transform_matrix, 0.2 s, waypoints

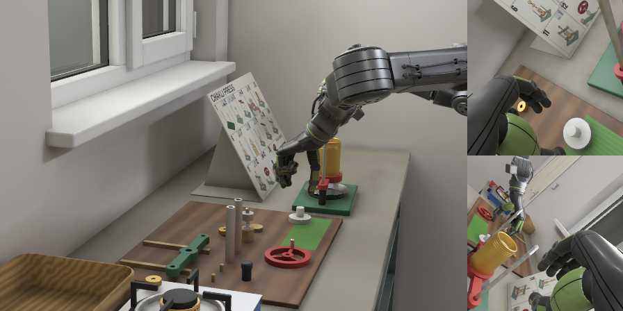R 549 -79 206, 11 58 -81, -15 81 56, 30, tips 15 25 124, 21 69 126, 4 69 125, -12 70 122, -28 72 109. L 447 260 99, 0 1 -100, -99 12 0, 55, tips 15 -12 124, 24 -82 125, 6 -82 125, -10 -41 66, -22 -39 59. Base. Camera -394 1657 588, 57 -78 -25, -80 -60 2
right matrix: -0.982 -0.148 0.114 0.549 -0.055 0.812 0.581 -0.079 -0.179 0.565 -0.806 0.206; gripper: 0.030; thumb: 0.015 0.025 0.124; index: 0.021 0.069 0.126; middle: 0.004 0.069 0.125; ring: -0.012 0.070 0.122; little: -0.028 0.072 0.109
left matrix: -0.123 -0.992 0.000 0.447 -0.992 0.123 0.007 0.260 -0.007 0.001 -1.000 0.099; gripper: 0.055; thumb: 0.015 -0.012 0.124; index: 0.024 -0.082 0.125; middle: 0.006 -0.082 0.125; ring: -0.010 -0.041 0.066; little: -0.022 -0.039 0.059
base: 0.000 0.000 0.000

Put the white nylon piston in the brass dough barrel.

right matrix: -0.982 -0.148 0.114 0.549 -0.054 0.811 0.582 -0.078 -0.179 0.566 -0.805 0.207; middle: 0.004 0.070 0.125
left matrix: -0.121 -0.993 0.004 0.446 -0.993 0.121 0.006 0.260 -0.006 -0.003 -1.000 0.076; index: 0.023 -0.082 0.125; middle: 0.006 -0.081 0.125; little: -0.021 -0.039 0.058
